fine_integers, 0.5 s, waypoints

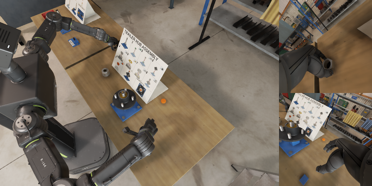R 518 -304 182, -20 28 -94, 82 57 0, 55, tips 13 6 105, 20 73 105, 6 73 105, -8 34 55, -18 33 50. L 517 473 16, 0 -1 -100, -84 -55 1, 21, tips 13 -15 105, 13 -62 106, 5 -37 62, -8 -34 56, -18 -33 51. Base. Camera 444 -573 936, 13 52 -84, 96 -29 -3
51810,-30387,18159,-13089,-25001,-2305,5456,1273,562,10452,1990,7256,10530,566,7300,10530,-799,3365,5547,-1824,3264,4958,51661,47266,1643,27566,-14937,6,2126,1274,-1536,10471,1261,-6169,10566,544,-3676,6235,-817,-3376,5568,-1811,-3281,5052,0,0,0

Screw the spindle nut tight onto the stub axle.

51809,-30385,18160,-13090,-24999,-2303,5445,1263,573,10454,1985,7212,10529,568,7282,10528,-801,3406,5510,-1795,3267,4897,51642,47132,3261,27527,-14995,-6,431,1470,-3874,9838,1609,-3896,9817,547,-3682,5767,-813,-3374,5130,-1657,-3283,4688,4,-6,-1
